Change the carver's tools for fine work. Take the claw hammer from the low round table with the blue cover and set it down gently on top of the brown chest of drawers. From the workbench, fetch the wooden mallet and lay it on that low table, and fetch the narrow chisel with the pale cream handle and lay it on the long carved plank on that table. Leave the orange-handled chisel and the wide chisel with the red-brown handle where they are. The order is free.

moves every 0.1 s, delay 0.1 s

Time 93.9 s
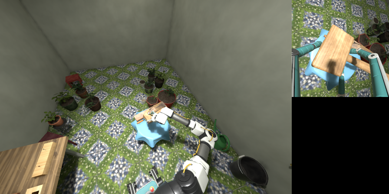C550 R514739376474582550585494553068t500435702i522519704m478518704e615685307 E472550

R502570496501501500500
R502570497
R502570497
R503569497
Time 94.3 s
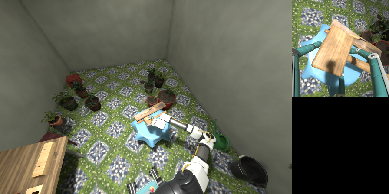C550 R515763375475582551585494552068t500435702i522519704m478518704e615692303 E472550

R503570497
R502569497
R502570497
R502569497
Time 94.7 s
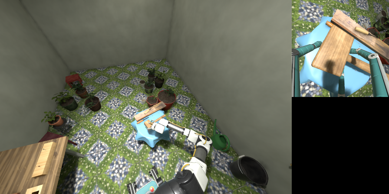C550 R515787375475582551585494552068t500435702i522519704m478518704e612701300 E472550

R501565497
R501558498
R500544499
R500532498501501500500
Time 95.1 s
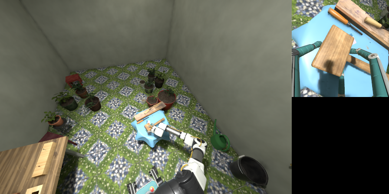C550 R516808375475582551585494552068t500435702i522519704m478518704e607711297 E472550

R500520498
R500513498
R500510499
R499508499
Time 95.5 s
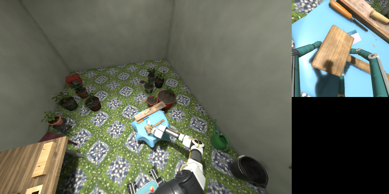C550 R516816375475582552586494551068t500435702i522519704m478518704e603716296 E472550

R500505499
hold
hold
hold
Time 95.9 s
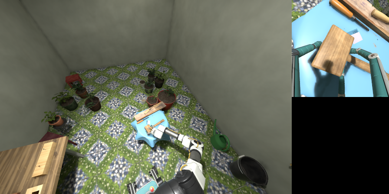C550 R516818375475582552586494551068t500435702i522519704m479518704e602717296 E472550

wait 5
Rt500490501i515509500m484509500
Ri517510500
Rt500488500i517510500m483510500
R499499499t500488498i506502498m493503498
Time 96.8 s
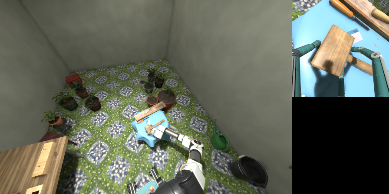C550 R516819375475582552586494551090t500428703i534525705m467524704e603717296 E472550

Ri499496497m499497497
Rt500496498i496494497m501494497
Rm502496498
Rt500499499i499498499
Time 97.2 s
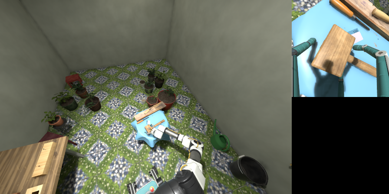C550 R516819375475582552586494551102t500417701i537524702m463523701e602717296 E472550

Ri499497499
Ri499497499
Ri499497499
Ri500499499
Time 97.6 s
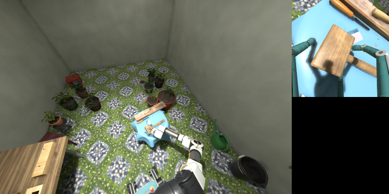C550 R516819375475582552586494551099t500416700i536521700m464522700e602717296 E472550

Ri500501500
Ri501502501
hold
hold
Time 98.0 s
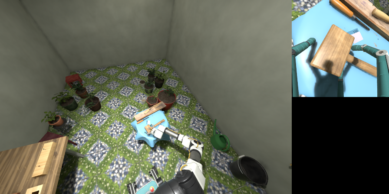C550 R516819375475582552586494551099t500416700i536522700m464522700e602717296 E472550

Ri500498499
Ri499497499
Ri499496499
hold
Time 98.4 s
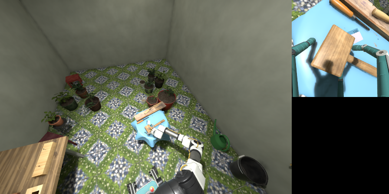C550 R516819375475582552586494551099t500416700i536522700m464522700e602717296 E472550

Ri499500500
R500498499i500501501
R501494497i500503501
R502489494i500501500
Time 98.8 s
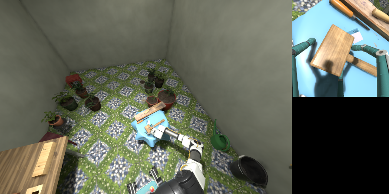C550 R516819375475582552586494551099t500416700i536521700m464522700e602717296 E472550

R504483491
R505477488i500498500
R507468484i501499500
R509459480m500499500
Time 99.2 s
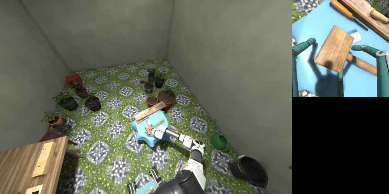C550 R517815373475582552586494551099t500416700i536522700m464522700e605715295 E472550

R510450477
R510444476m500498500
R510440478m500499500
R509440479t500499500
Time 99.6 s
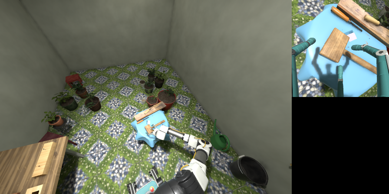C550 R520800366475582552586494551099t500416700i537521700m463521700e614706294 E472550

R508443482
R506449485500499500500
R505460488
R503471492
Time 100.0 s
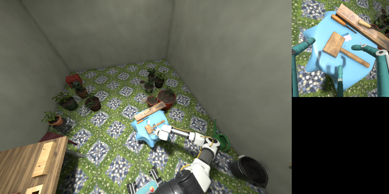C550 R523782360475582552586494551100t500415700i537521700m463521700e622693295 E472550

R501483495
hold
hold
R500498499
